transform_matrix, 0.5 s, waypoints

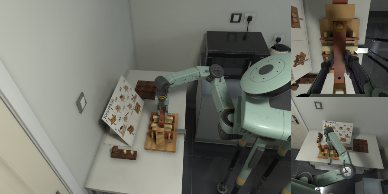R 641 -57 172, 0 0 -100, -99 -16 0, 29. Base. Camera 368 864 1227, 28 -67 -69, -94 -32 -7
matrix: 0.163 -0.987 -0.003 0.641 -0.987 -0.163 0.001 -0.057 -0.002 0.003 -1.000 0.172; gripper: 0.029
base: 0.000 0.000 0.000

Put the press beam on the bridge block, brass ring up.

matrix: 0.172 -0.985 -0.003 0.632 -0.985 -0.172 0.001 -0.006 -0.002 0.003 -1.000 0.173; gripper: 0.018
